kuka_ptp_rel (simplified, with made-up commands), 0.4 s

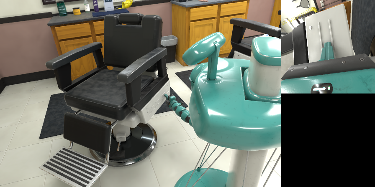R joints 39 -1 22 25 -58 -5 12, 463 -679 491, 68 -73 12, 10 -6 -99, 0. Torso joints 239. Camera 60 868 1450, 33 -80 -50, -94 -33 -9

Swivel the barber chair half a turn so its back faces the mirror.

PTP_REL {A1 3.61, A2 5.39, A3 -3.60, A4 -4.87, A5 -4.28, A6 6.81, A7 -2.90}
